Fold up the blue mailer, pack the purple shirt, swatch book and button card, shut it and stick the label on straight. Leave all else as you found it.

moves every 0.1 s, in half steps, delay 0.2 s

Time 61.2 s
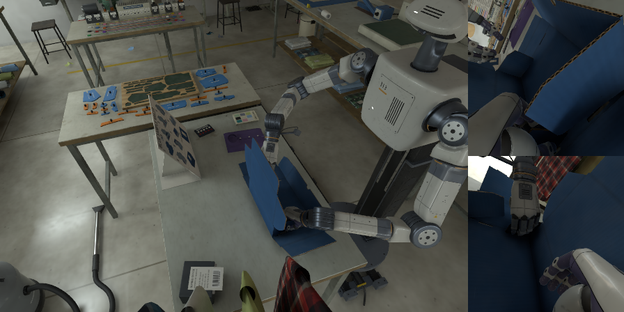C545 R536728447491599486480485403039t515520624i521574626m504574626r488574622l472576609e580688550 L548750392463592488533500406000t514460623i521448626m503449624r487450621l473451609e650712365

R507506512515472527500t500498500r500502500l500502500
R507504512514472529500r500501500
R506506514513472527500
R505504510509482519500
hold
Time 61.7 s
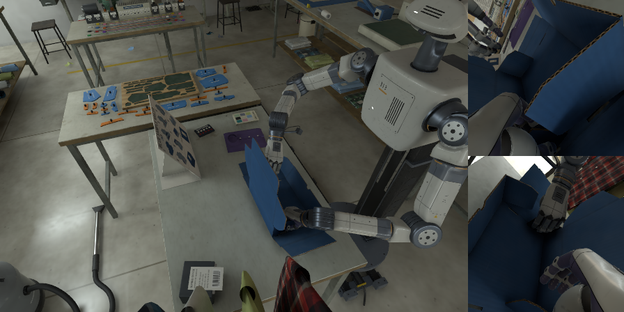C545 R537729451471595493507495400043t515518624i521576626m504576626r487577622l472578609e579685553 L548750392463592488533500406000t514460623i521448626m503449624r487450621l473451609e650712365

hold
Lt505462478r501503499l499501500
hold
R499500498e504508495
Re516528488
Re529546482
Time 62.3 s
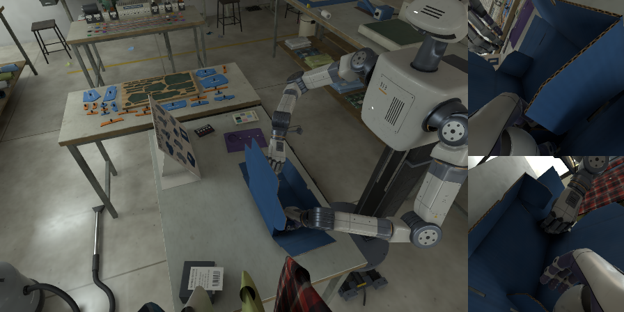C545 R538729452463593494515500401043t515518624i521576626m504576626r487577622l472579609e579684554 L548750392463592488533500406000t514460623i521448626m503449624r488450621l472451609e650712365

Re537556474
Re539558470
Re540558464
Re539554462
Re528538469
